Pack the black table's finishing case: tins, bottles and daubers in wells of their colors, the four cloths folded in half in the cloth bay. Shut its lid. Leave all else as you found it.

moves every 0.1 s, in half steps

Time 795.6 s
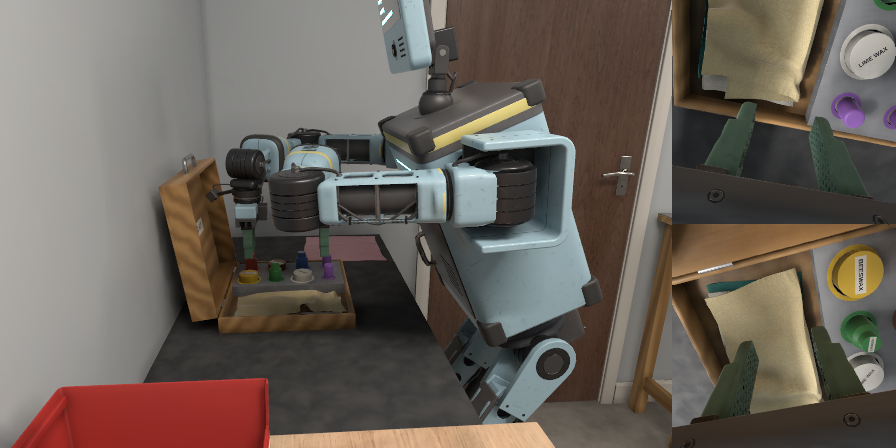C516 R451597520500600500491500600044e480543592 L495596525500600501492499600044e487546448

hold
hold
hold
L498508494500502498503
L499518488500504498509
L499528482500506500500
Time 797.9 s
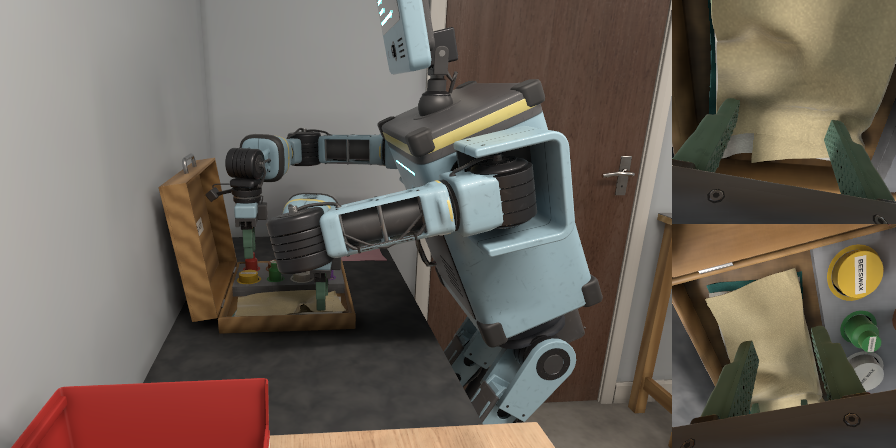C516 R451597520500600500491500600044e480543593 L494624513500600500504500600070e489560437

L500504500
L500504500
L500504500
hold
L500504500
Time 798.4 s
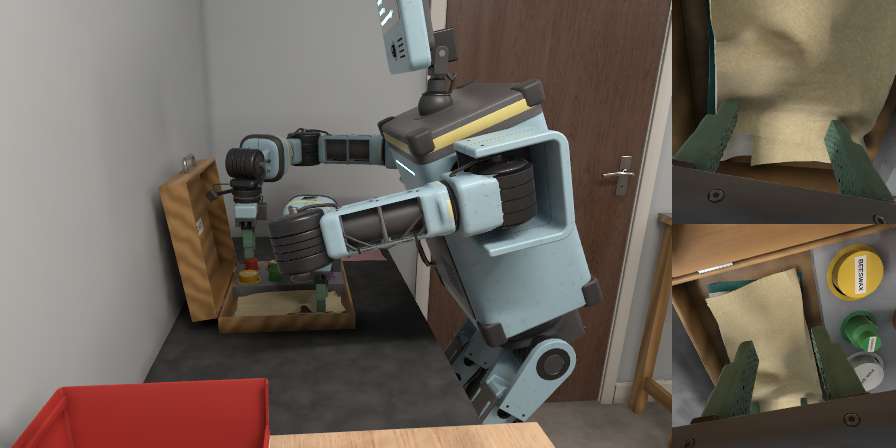C516 R451597520500600500491500600044e480543593 L494625513501600500504500600070e489561437

hold
L500504500
hold
L500504500
hold
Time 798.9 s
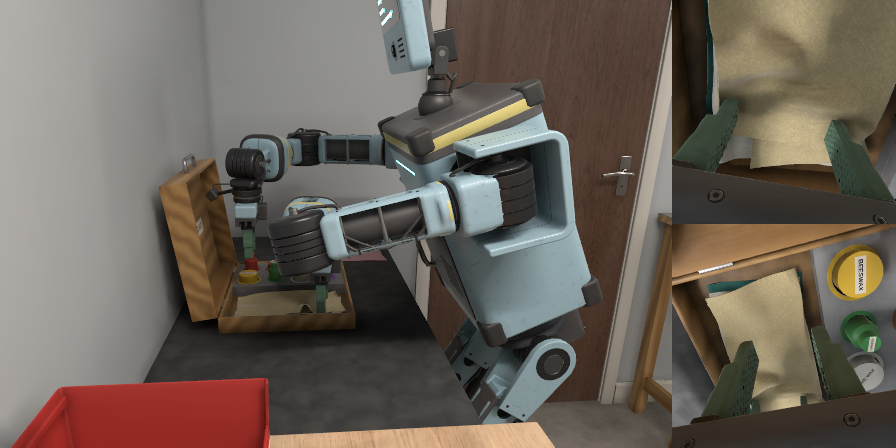C516 R451597520500600500491500600044e480543593 L494626513500600500504500600070e489561437

L500504500
hold
L500504500
hold
L500504500
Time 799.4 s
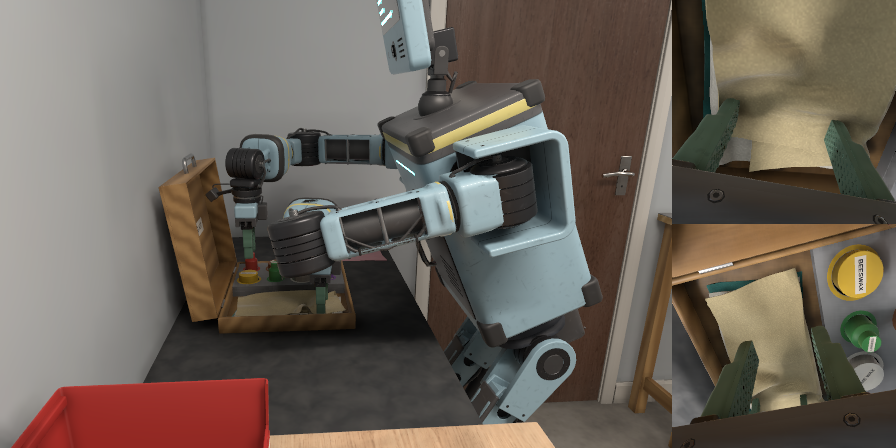C516 R451597520500600500491500600044e480543593 L494627513500600500504500600070e489562437

hold
L500504500
L500504500
L500504500
L500500500
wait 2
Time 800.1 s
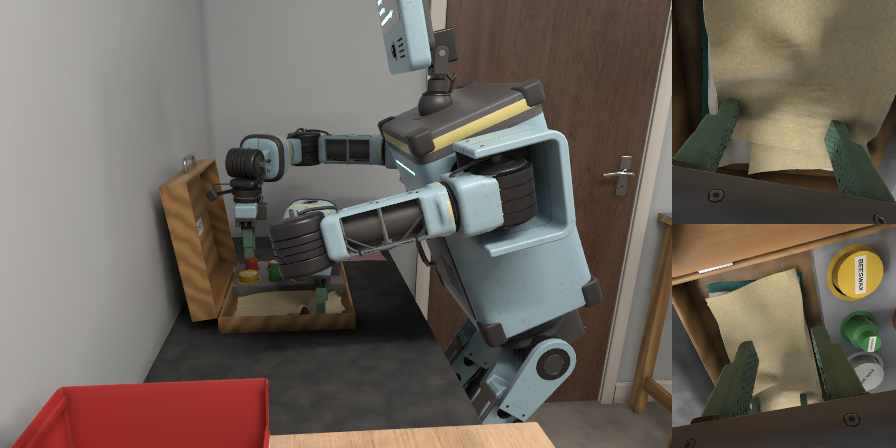C516 R451597520500600500491500600044e480543593 L494627513500600500504500600070e489562437

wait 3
L502500504500498500500
L506500506500494500500
L506500506500492500500
L506500506500492500500
L504500506500492500500
